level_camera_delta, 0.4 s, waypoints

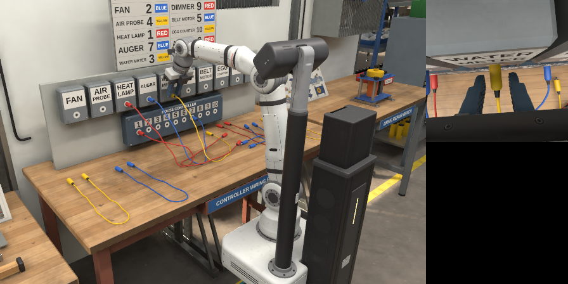R -162 433 1496, -29 90 34, 75 -1 66, 30. Base. Camera 661, 0 40 92, 100 -1 0

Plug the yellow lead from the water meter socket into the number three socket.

R573497491502498503478 B500500500
